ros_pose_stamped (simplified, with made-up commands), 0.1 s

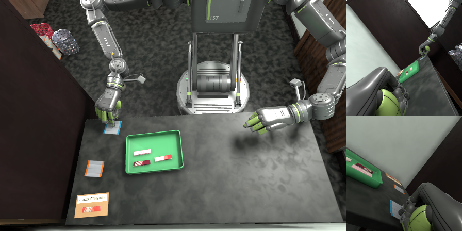R 532 -434 790, 59 -9 -80, 78 -15 60, 0, tips 21 44 80, 17 47 124, 6 44 74, -10 40 66, -23 39 60. L 538 67 826, 14 -58 -80, -19 78 -60, 0, tips 21 -44 80, 18 -48 125, 6 -43 74, -10 -40 67, -22 -39 60. Base. Camera 843 -110 1512, -44 -11 -89, -7 99 -9
right_pose: {position: {x: 0.5324, y: -0.4341, z: 0.7895}, orientation: {x: 0.729, y: 0.606, z: 0.210, w: 0.238}}
right_gripper: {position: 0.0000}
right_thumb: {thumb_x: 0.0211, thumb_y: 0.0437, thumb_z: 0.0805}
right_index: {index_x: 0.0173, index_y: 0.0474, index_z: 0.1243}
right_middle: {middle_x: 0.0061, middle_y: 0.0438, middle_z: 0.0743}
right_ring: {ring_x: -0.0102, ring_y: 0.0402, ring_z: 0.0660}
right_little: {little_x: -0.0227, little_y: 0.0389, little_z: 0.0599}
left_pose: {position: {x: 0.5378, y: 0.0675, z: 0.8260}, orientation: {x: -0.110, y: 0.942, z: -0.314, w: 0.035}}
left_gripper: {position: 0.0000}
left_thumb: {thumb_x: 0.0211, thumb_y: -0.0439, thumb_z: 0.0803}
left_index: {index_x: 0.0177, index_y: -0.0476, index_z: 0.1245}
left_middle: {middle_x: 0.0059, middle_y: -0.0435, middle_z: 0.0742}
left_ring: {ring_x: -0.0099, ring_y: -0.0400, ring_z: 0.0665}
left_little: {little_x: -0.0224, little_y: -0.0385, little_z: 0.0598}
base: {forward: 0.0000, left: 0.0000, turn_left: 0.000}

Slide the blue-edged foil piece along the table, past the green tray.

right_pose: {position: {x: 0.5227, y: -0.4062, z: 0.7863}, orientation: {x: 0.728, y: 0.610, z: 0.207, w: 0.234}}
right_thumb: {thumb_x: 0.0211, thumb_y: 0.0438, thumb_z: 0.0804}
right_index: {index_x: 0.0172, index_y: 0.0459, index_z: 0.1237}
right_middle: {middle_x: 0.0060, middle_y: 0.0431, middle_z: 0.0747}
right_ring: {ring_x: -0.0102, ring_y: 0.0403, ring_z: 0.0667}
right_little: {little_x: -0.0226, little_y: 0.0389, little_z: 0.0599}
left_pose: {position: {x: 0.5378, y: 0.0674, z: 0.8260}, orientation: {x: -0.110, y: 0.942, z: -0.314, w: 0.035}}
left_thumb: {thumb_x: 0.0210, thumb_y: -0.0445, thumb_z: 0.0802}
left_index: {index_x: 0.0173, index_y: -0.0483, index_z: 0.1243}
left_middle: {middle_x: 0.0059, middle_y: -0.0435, middle_z: 0.0741}
left_ring: {ring_x: -0.0099, ring_y: -0.0400, ring_z: 0.0664}
left_little: {little_x: -0.0224, little_y: -0.0386, little_z: 0.0597}
